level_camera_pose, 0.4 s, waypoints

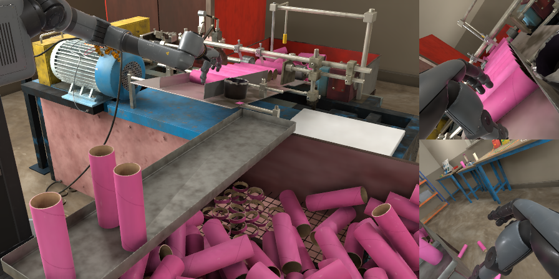R -595 475 698, 88 45 -12, -18 8 -98, 96, tips 17 -13 122, 29 106 123, 6 107 125, -18 107 121. L -1 537 1625, -4 92 38, -53 30 -79, 70, tips 18 0 123, 27 -86 125, 6 -86 125, -16 -86 121. Base. Camera 847, 0 45 89, 100 1 0
R351619425588545488482508402096t500500500i500500500m500500500r500500500 L500634656496592538447530421070t500500500i500500500m500500500r500500500 B500500500

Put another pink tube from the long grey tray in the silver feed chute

L506621640502596529442524422075t499499501i501495500m500494500r499494500
